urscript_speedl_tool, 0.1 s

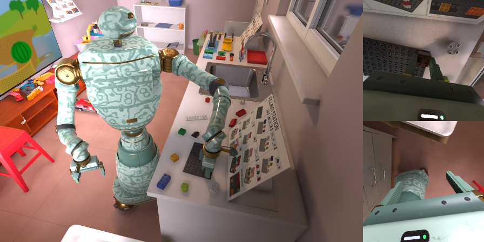R -430 861 596, 0 100 0, -96 0 -29, 110. L 127 732 539, 0 100 -1, -32 0 -95, 31. Base. Camera 1196, 1 64 77, 100 -1 0

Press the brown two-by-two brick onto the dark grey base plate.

speedl(in_tool([0.000, 0.000, 0.000, 0.00, 0.00, 0.00]), a=5) # right
rq_move(0) # right
speedl(in_tool([0.001, 0.003, 0.026, 0.00, 0.00, 0.00]), a=5) # left
rq_move(255) # left
set_base([0.000, 0.000, 0.00])
